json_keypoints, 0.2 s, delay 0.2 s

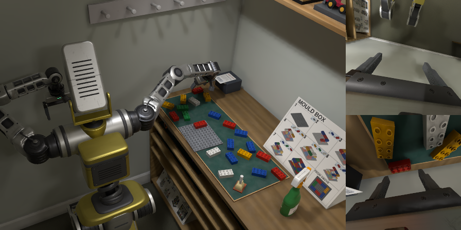R 404 -722 65, 55 5 -83, -8 100 1, 77. L 334 73 175, 0 0 -100, 0 100 0, 110. Base. Camera -1031 236 1216, 68 -38 -63, -46 -89 3
{"right": {"points": [338.2, -727.7, 165.3, 408.2, -770.2, 65.1, 400.7, -673.1, 65.9]}, "left": {"points": [333.6, 73.4, 295.4, 333.5, 138.3, 175.4, 333.5, 8.3, 175.5]}, "base": [0.0, 0.0, 0.000]}

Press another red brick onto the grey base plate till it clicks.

{"right": {"points": [341.7, -728.5, 160.2, 412.5, -775.1, 62.2, 408.8, -677.7, 61.8]}, "left": {"points": [333.5, 73.4, 295.4, 333.4, 138.3, 175.4, 333.4, 8.3, 175.5]}, "base": [-0.1, 0.0, 0.000]}
